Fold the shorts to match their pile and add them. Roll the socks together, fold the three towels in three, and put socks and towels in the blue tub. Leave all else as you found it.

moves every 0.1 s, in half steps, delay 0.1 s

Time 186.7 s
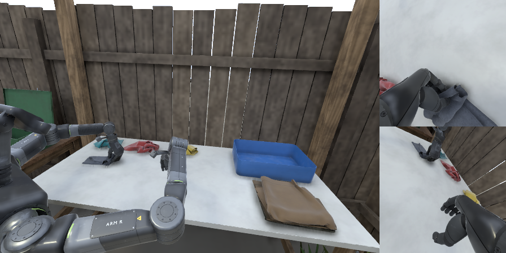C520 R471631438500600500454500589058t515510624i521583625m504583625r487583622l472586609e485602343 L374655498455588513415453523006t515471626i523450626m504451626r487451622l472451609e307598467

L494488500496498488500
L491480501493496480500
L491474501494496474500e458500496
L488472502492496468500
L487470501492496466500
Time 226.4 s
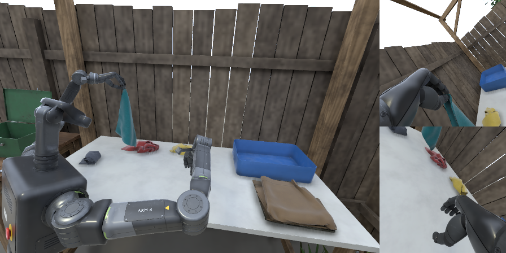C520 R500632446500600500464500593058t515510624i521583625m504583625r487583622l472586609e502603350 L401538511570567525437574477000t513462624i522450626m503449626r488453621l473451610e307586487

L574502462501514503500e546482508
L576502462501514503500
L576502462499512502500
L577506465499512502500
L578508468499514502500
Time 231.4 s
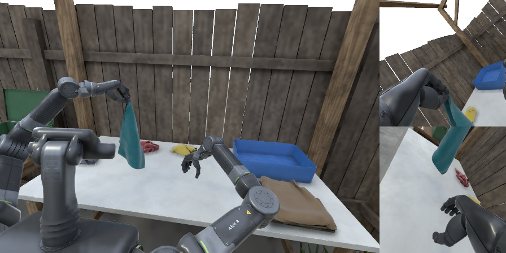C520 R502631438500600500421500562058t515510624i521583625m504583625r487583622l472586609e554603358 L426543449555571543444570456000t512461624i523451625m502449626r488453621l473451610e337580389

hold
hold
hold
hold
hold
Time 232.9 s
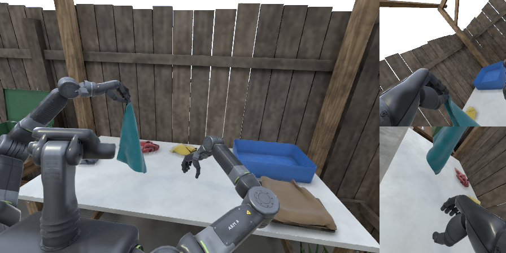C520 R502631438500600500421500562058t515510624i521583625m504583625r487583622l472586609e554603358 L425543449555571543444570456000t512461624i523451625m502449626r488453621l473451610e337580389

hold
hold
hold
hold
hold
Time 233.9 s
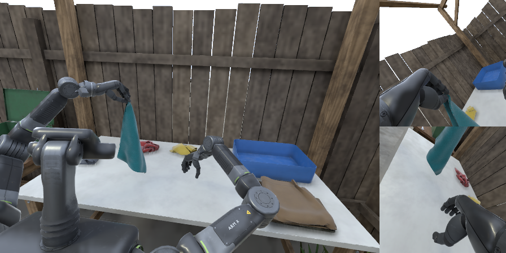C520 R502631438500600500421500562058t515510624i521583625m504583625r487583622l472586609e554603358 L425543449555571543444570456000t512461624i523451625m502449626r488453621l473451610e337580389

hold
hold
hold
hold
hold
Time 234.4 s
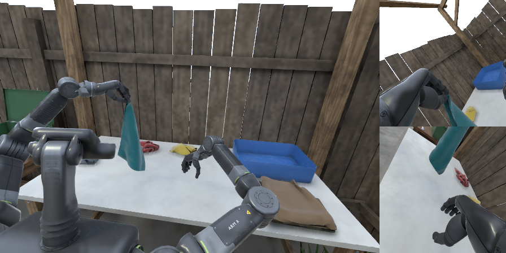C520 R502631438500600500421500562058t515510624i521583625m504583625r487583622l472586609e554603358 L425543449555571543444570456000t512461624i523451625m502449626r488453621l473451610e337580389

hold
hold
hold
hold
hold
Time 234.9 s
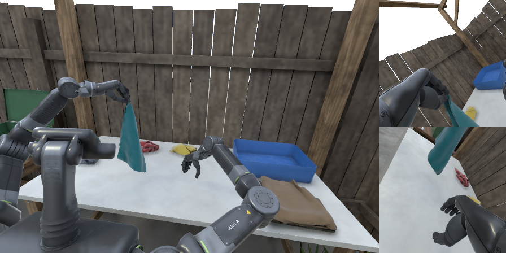C520 R502631438500600500421500562058t515510624i521583625m504583625r487583622l472586609e554603358 L425543449555571543444570456000t512461624i523451625m502449626r488453621l473451610e337580389

hold
hold
hold
hold
hold
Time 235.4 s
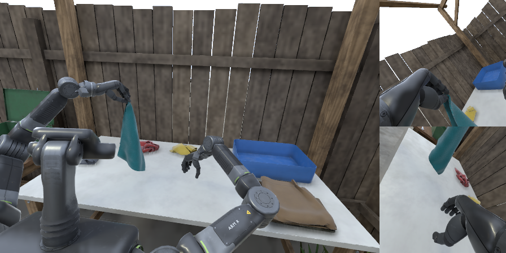C520 R502631438500600500421500562058t515510624i521583625m504583625r487583622l472586609e554603358 L425543449555571543444570456000t512461624i523451625m502449626r488453621l473451610e337580389

hold
hold
hold
hold
hold
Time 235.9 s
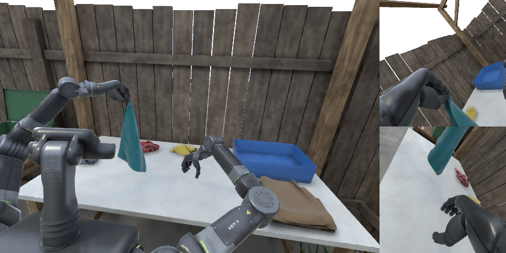C520 R502631438500600500421500562058t515510624i521583625m504583625r487583622l472586609e554603358 L425543449555571543444570456000t512461624i523451625m502449626r488453621l473451610e337580389

hold
hold
hold
hold
hold
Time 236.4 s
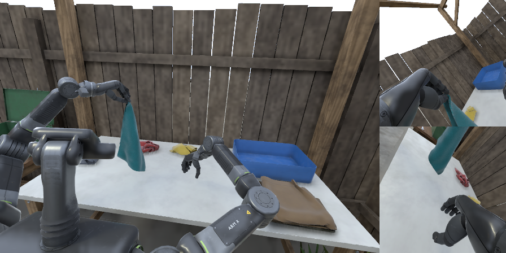C520 R502631438500600500421500562058t515510624i521583625m504583625r487583622l472586609e554603358 L425543449555571543444570456000t512461624i523451625m502449626r488453621l473451610e337580389

hold
hold
hold
hold
hold
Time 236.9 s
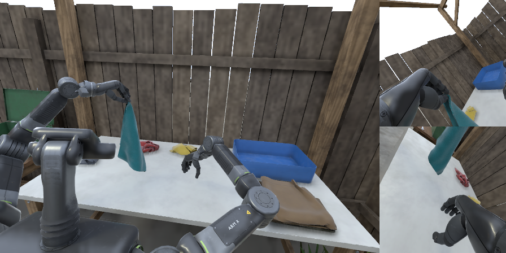C520 R502631438500600500421500562058t515510624i521583625m504583625r487583622l472586609e554603358 L425543449555571543444570456000t512461624i523451625m502449626r488453621l473451610e337580389

hold
hold
hold
hold
hold
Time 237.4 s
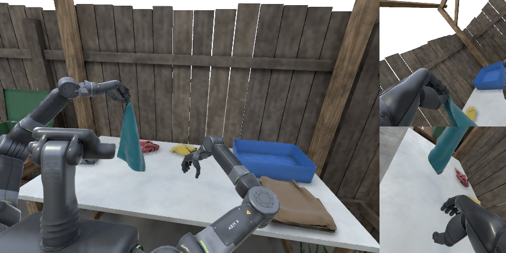C520 R502631438500600500421500562058t515510624i521583625m504583625r487583622l472586609e554603358 L425543449555571543444570456000t512461624i523451625m502449626r488453621l473451610e337580389

hold
hold
hold
hold
hold
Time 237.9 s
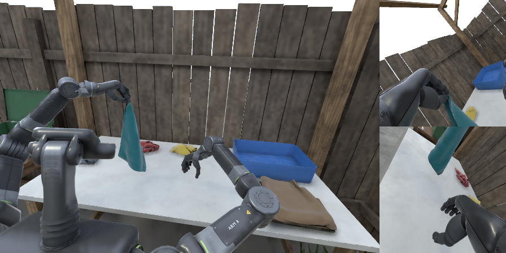C520 R502631438500600500421500562058t515510624i521583625m504583625r487583622l472586609e554603358 L425543449555571543444570456000t512461624i523451625m502449626r488453621l473451610e337580389

hold
hold
hold
hold
hold
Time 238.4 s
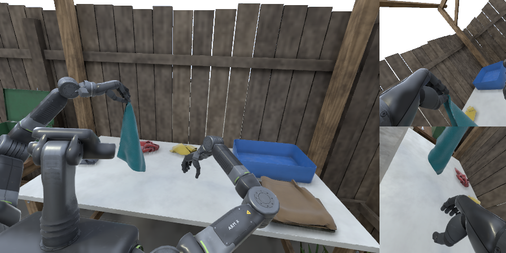C520 R502631438500600500421500562058t515510624i521583625m504583625r487583622l472586609e554603358 L425543449555571543444570456000t512461624i523451625m502449626r488453621l473451610e337580389

hold
hold
hold
hold
hold
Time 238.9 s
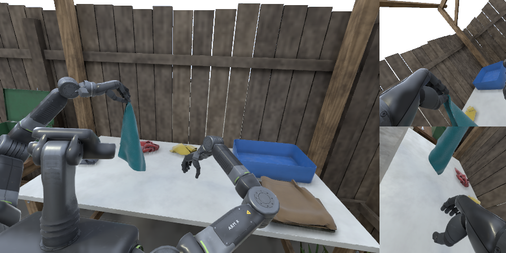C520 R502631438500600500421500562058t515510624i521583625m504583625r487583622l472586609e554603358 L425543449555571543444570456000t512461624i523451625m502449626r488453621l473451610e337580389

hold
hold
hold
hold
hold
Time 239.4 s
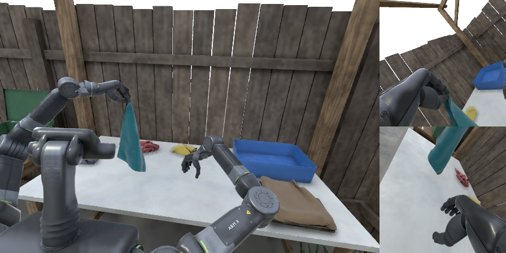C520 R502631438500600500421500562058t515510624i521583625m504583625r487583622l472586609e554603358 L425543449555571543444570456000t512461624i523451625m502449626r488453621l473451610e337580389

hold
hold
hold
hold
hold
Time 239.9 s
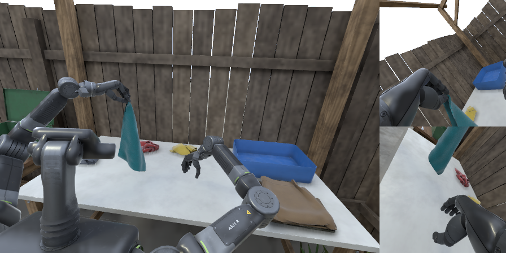C520 R502631438500600500421500562058t515510624i521583625m504583625r487583622l472586609e554603358 L425543449555571543444570456000t512461624i523451625m502449626r488453621l473451610e337580389

R499496497t500502500i500499500m500499500r500499500l500498500 L500498496
R501492498499500502500t500503500r500498500l500497500 L501498492502504501500
R500486500496502505500t500509500i500496500m500498500 L503498488504510502500
R499478502493502506500t500502500i500499500m500499500 L507500483506516502500
R497474501491502507500t500508500i500495500m500497500 L511500479508520501500
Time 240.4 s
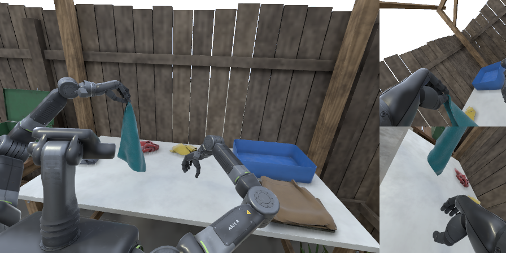C520 R502630439498600498422500562051t515516624i521581625m504582625r488581622l472583609e553602359 L426543448557571542442571460000t512461624i523451625m502449626r488453621l473451610e337582390

R497472501488502508500t500497500i500499500m500498500 L513500475510522502500
R496470500487502510500m500499500 L513500473510524502500
R495470502489502511500i500502500 L514500471509524504500
R496470500489502511500i500501500 L513500473509526504500
R494472500487504510500 L514500471509526504500m503510496
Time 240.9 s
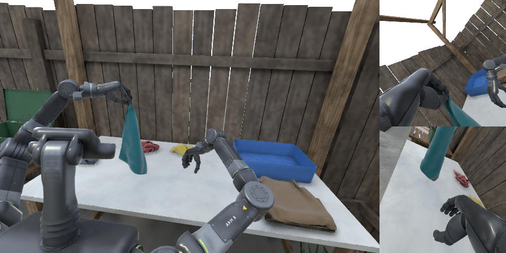C520 R501624439491599490423500563051t515514624i521580625m504580625r488581622l472583609e551601362 L429544443562569537435572476000t512461624i523451625m502449626r488453621l473451610e339585392

R491472501487504510500 L513502473510524502500
R491474501487502510500 L514502471510524502500m502510495
R491476501487502510500 L512500472509526504500
R493476501487502510500 L513500473509526504500t505472487
R490478502489504511500 L513500473509526504500
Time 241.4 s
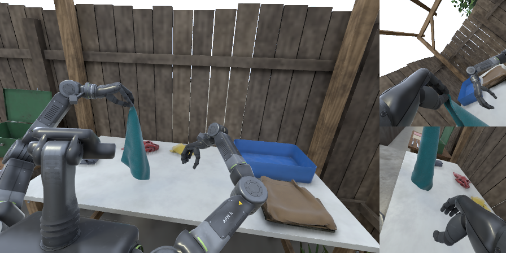C520 R499617439481596478424500565052t515513624i521580625m504580625r488581622l472583609e546598367 L433545435568568527429571499000t513461624i523451625m504449626r488453621l473451610e344588396

R491480501489504511500 L513500473510524502500e523502512
R489480500489504511500 L513500473509524504500e524500510
R487480499489504511500 L514500471509524504500e526500511
R486480498489504511500e487490510 L514500471509526504500e528500510
R484482496489504511500 L513502473510526502500
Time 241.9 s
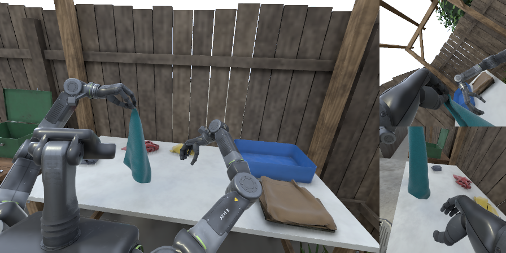C520 R496613440472591470426500568052t515513624i521580625m504580625r488581622l472583609e543598369 L437545429570568519429568518000t513461624i523451625m504449626r488453621l473451610e349588398

R483480495489506511500 L515500474510526502500
R481484494489506511500 L515502474509524504500
R480484496489504511500 L515500474509524504500
R478484495489504511500 L514498471511526505500
R476486494489504511500 L513500473509526504500
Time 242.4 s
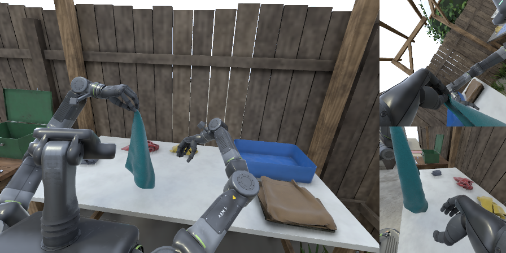C520 R492608439462585463429499571052t515513624i521580625m504580625r488581622l472583609e542597370 L441546423572569509433564539000t513461624i523451625m504450626r488453621l473451610e356588400

R477486493489504511500 L513500473509524504500
R479488493490504509500 L512500477508520501500
R481490494492504508500 L508498480508516501500
R484494496496504505500 L506500485506512502500
R493496497497502503500 L502500490504508502500
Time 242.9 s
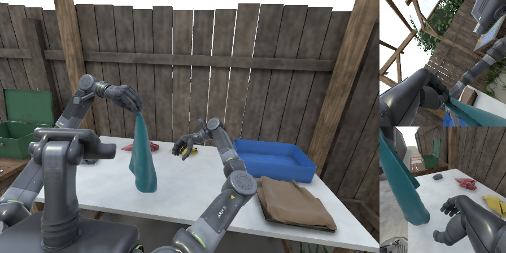C520 R486606438454577457432500573052t515513624i521580625m504580625r488581622l472583609e541598371 L445546417571571501442558557000t513461624i523451625m504450626r488453621l473451610e364586401

hold
hold
hold
R497498497
hold
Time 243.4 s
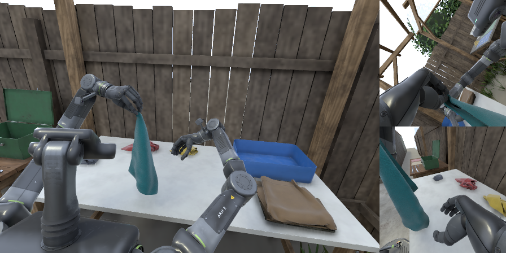C520 R485605438453576456432500574052t515513624i521580625m504580625r488581622l472583609e541598372 L445547416571571500443557559000t513461624i523451625m504450626r488453621l473451610e365586402

L497496497
hold
hold
hold
hold
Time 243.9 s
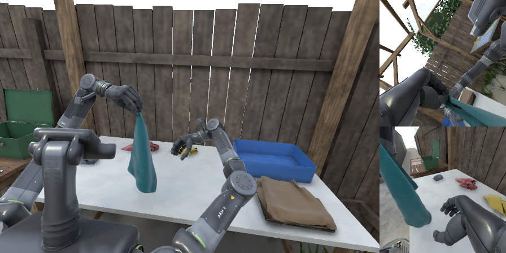C520 R485605437453577456432500574052t515513624i521580625m504580625r488581622l472583609e541598371 L445546416571571500443557558000t513461624i523451625m504450626r488453621l473451610e365586401

hold
hold
hold
hold
hold
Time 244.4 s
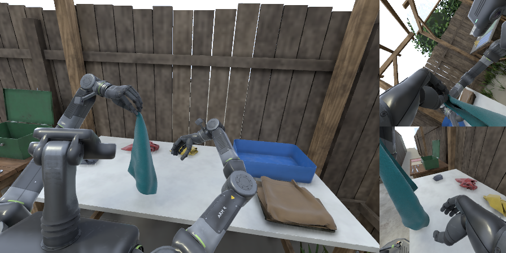C520 R485605437453577456432500574052t515513624i521580625m504580625r488581622l472583609e541598371 L445546416571571500443557558000t513461624i523451625m504450626r488453621l473451610e365586401

hold
hold
hold
hold
hold
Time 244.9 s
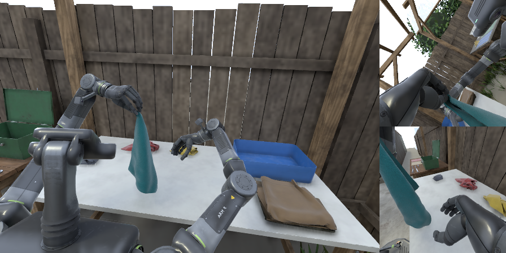C520 R485605437453577456432500574052t515513624i521580625m504580625r488581622l472583609e541598371 L445546416571571500443557558000t513461624i523451625m504450626r488453621l473451610e365586401

hold
hold
hold
hold
hold
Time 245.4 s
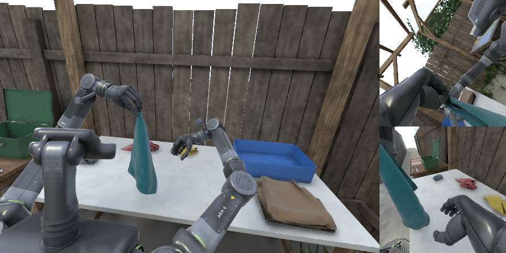C520 R485605437453577456432500574052t515513624i521580625m504580625r488581622l472583609e541598371 L445546416571571500443557558000t513461624i523451625m504450626r488453621l473451610e365586401

hold
hold
hold
hold
hold
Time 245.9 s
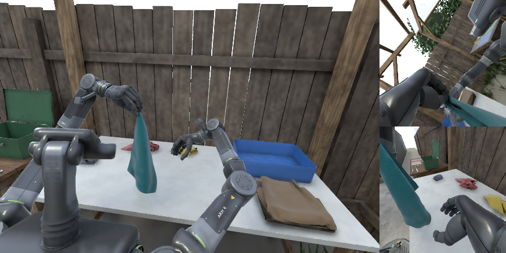C520 R485605437453577456432500574052t515513624i521580625m504580625r488581622l472583609e541598371 L445546416571571500443557558000t513461624i523451625m504450626r488453621l473451610e365586401

hold
hold
hold
hold
hold
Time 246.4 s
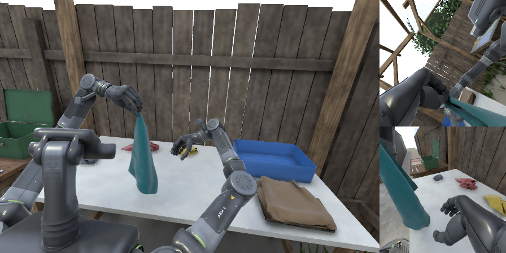C520 R485605437453577456432500574052t515513624i521580625m504580625r488581622l472583609e541598371 L445546416571571500443557558000t513461624i523451625m504450626r488453621l473451610e365586401

hold
hold
hold
hold
hold
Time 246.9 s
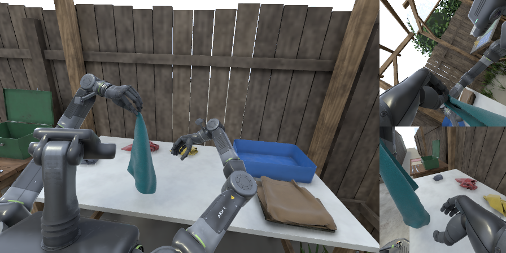C520 R485605437453577456432500574052t515513624i521580625m504580625r488581622l472583609e541598371 L445546416571571500443557558000t513461624i523451625m504450626r488453621l473451610e365586401

hold
hold
hold
hold
hold
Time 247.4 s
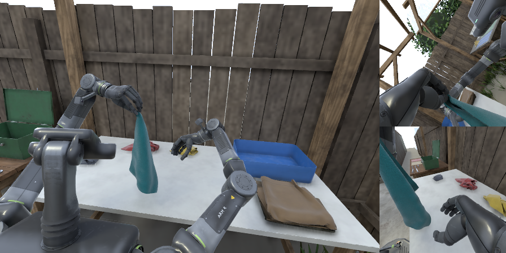C520 R485605437453577456432500574052t515513624i521580625m504580625r488581622l472583609e541598371 L445546416571571500443557558000t513461624i523451625m504450626r488453621l473451610e365586401

hold
hold
hold
hold
hold
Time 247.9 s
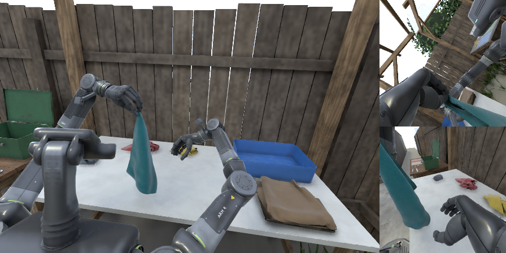C520 R485605437453577456432500574052t515513624i521580625m504580625r488581622l472583609e541598371 L445546416571571500443557558000t513461624i523451625m504450626r488453621l473451610e365586401

hold
hold
hold
hold
hold
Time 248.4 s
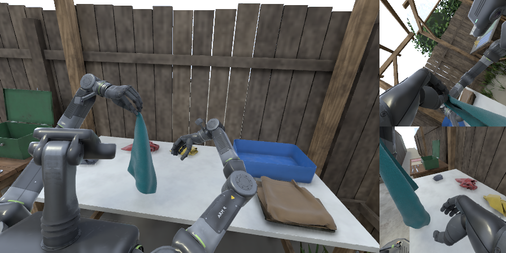C520 R485605437453577456432500574052t515513624i521580625m504580625r488581622l472583609e541598371 L445546416571571500443557558000t513461624i523451625m504450626r488453621l473451610e365586401

hold
hold
hold
hold
hold
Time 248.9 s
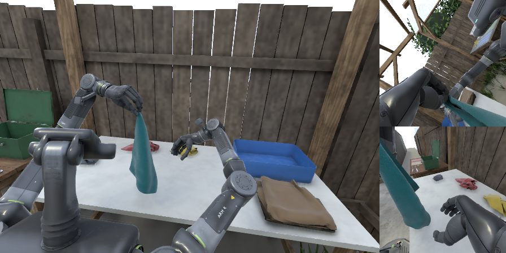C520 R485605437453577456432500574052t515513624i521580625m504580625r488581622l472583609e541598371 L445546416571571500443557558000t513461624i523451625m504450626r488453621l473451610e365586401

hold
hold
hold
hold
hold
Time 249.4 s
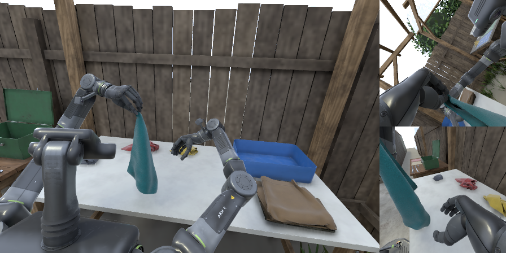C520 R485605437453577456432500574052t515513624i521580625m504580625r488581622l472583609e541598371 L445546416571571500443557558000t513461624i523451625m504450626r488453621l473451610e365586401

hold
R486498498502498501500e490492504
R472498499503496499500
R454498500503492499500
R443508502501492498500
R433504505501490498500
R429502503502490496500
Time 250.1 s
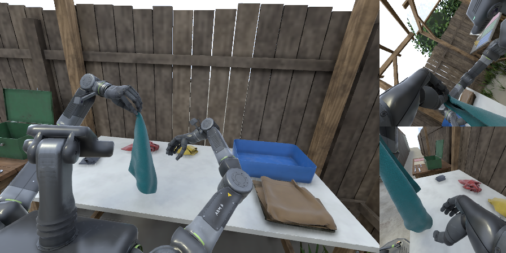C520 R478606438455577455429500570052t515513624i521580625m504580625r488581622l472583609e537597374 L445546416571571500443557558000t513461624i523451625m504450626r488453621l473451610e364585401

R428500500503490497500
R428500500503490499500e457492525
R428502500503488499500e452490528
R428502502503486499500
R428502502503486499500
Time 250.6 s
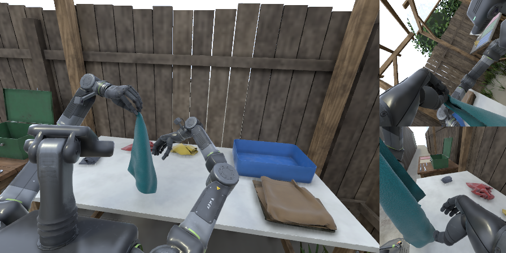C520 R460607439461579452423500563052t515513624i521580625m504580625r488581622l472583609e527596380 L445546416571571500443557558000t513461624i523451625m504450626r488453621l473451610e364585401

R428502500503486499500
R430502497503486499500
R431502495500484500500
R434500492497484501500
R439498490497486503500
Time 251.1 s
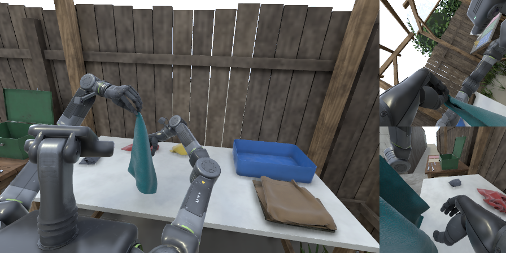C520 R443608439468580449415500553052t515513624i521580625m504580625r488581622l472583609e511595387 L445546416571571500443557558000t513461624i523451625m504450626r488453621l473451610e365585401

R453496487497488503500
R466496488497492501500
R482496490
R494498493500498500500
R502498496e496494498
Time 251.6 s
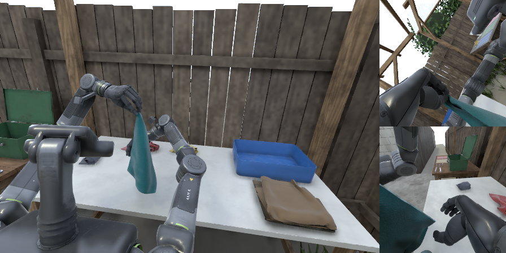C520 R432608437472578444411501545052t515513624i521580625m504580625r488581622l472583609e500595389 L445546416571571500443557558000t513461624i523451625m504450626r488453621l473451610e365585401

hold
hold
hold
hold
hold
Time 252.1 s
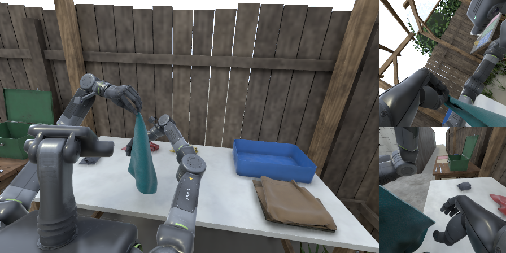C520 R432608437473578444410500544052t515513624i521580625m504580625r488581622l472583609e501594389 L445546416571571500443557558000t513461624i523451625m504450626r488453621l473451610e365585401

R502498494
hold
hold
hold
hold
hold
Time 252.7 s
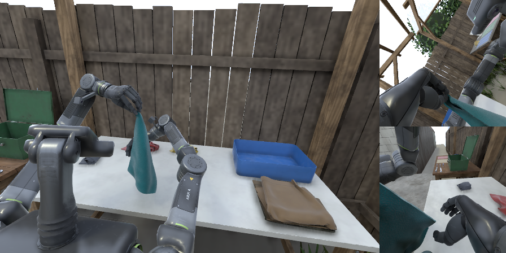C520 R432608437473578444410500544052t515513624i521580625m504580625r488581622l472583609e501594389 L445546416571571500443557558000t513461624i523451625m504450626r488453621l473451610e365585401

hold
R503494493499500502500
R504492486499498502500
R507486479497496501500
R507484473495496502500
R508480471495496502500
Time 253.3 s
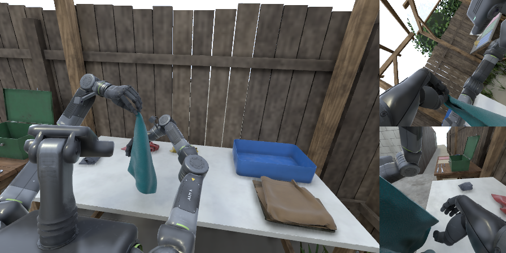C520 R433606434473576441409500542052t515513624i521580625m504580625r488581622l472583609e504594389 L445546416571571500443557558000t513461624i523451625m504450626r488453621l473451610e365585401

R506482470495496502500
R506484474497496501500
R504490480497496501500
hold
hold
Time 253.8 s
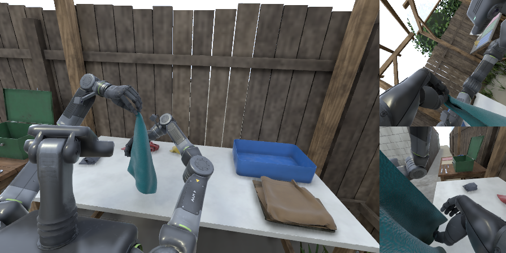C520 R434603429474574438408500540052t515513624i521580625m504580625r488581622l472583609e507594388 L445546416571571500443557558000t513461624i523451625m504450626r488453621l473451610e365585401

hold
Rt500505500i500495500m500495500r500495500l500494500
hold
Ri500495500m500495500r500495500l500494500
Rt500504500i500495500m500495500r500495500l500494500
Ri500495500m500495500r500495500l500494500
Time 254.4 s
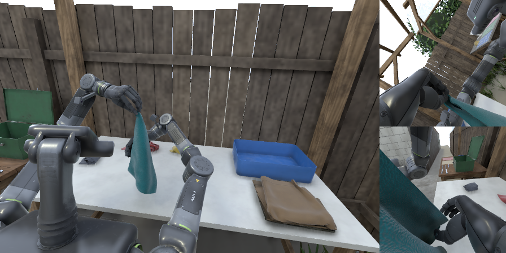C520 R434603429474574438408500540042t515518624i521575625m504575625r488576622l472576609e507595388 L445546416571571500443557558000t513461624i523451625m504450626r488453621l473451610e365585401

Rt500503500i500495500m500495500r500495500l500494500
Rt500503500i500495500m500495500r500495500l500495500
R502496496t500504500i500495500m500495500r500495500l500495500
Ri500495500m500495500r500495500l500495500
Rt500504500i500495500m500495500r500495500l500495500
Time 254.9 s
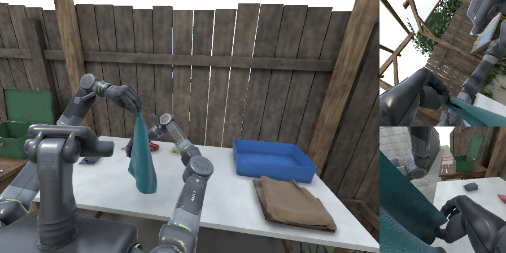C520 R434603429474574438408500540029t515523624i521567625m504567625r488568622l472567609e507594388 L445546416571571500443557558000t513461624i523451625m504450626r488453621l473451610e365585401

Rt500504500i500495500m500495500r500495500l500495500
Rt500504500i500495500m500495500r500495500l500495500
Rt500504500i500495500m500495500r500495500l500495500
Rt500504500i500495500m500495500r500495500l500495500
Rt500504500i500495500m500495500r500495500l501495500
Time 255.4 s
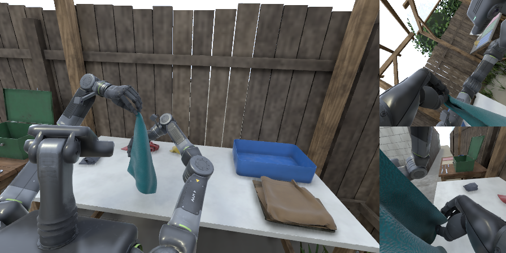C520 R434603429474574438408500540017t515528624i521560625m504560626r488561622l472560609e507594388 L445546416571571500443557558000t513461624i523451625m504450626r488453621l473451610e365585401

Rt500505500i500495500m500495500r500495500l501495500
Rt500505500i500494500m500495500r500495500l500495500
Rt499505500i500494500m500494500r500495500l500495500
Rt499505500i500494499m500494500r500495500l500495500
Rt500505500i500494498m500494499r500494500
